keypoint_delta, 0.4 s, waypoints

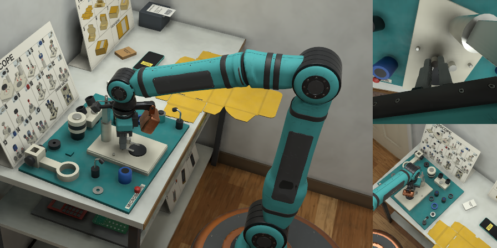R -95 1101 1261, 0 100 0, -17 0 99, 14. Camera 1158, 6 62 78, 100 -10 0

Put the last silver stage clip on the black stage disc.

R500510500498500513502500486
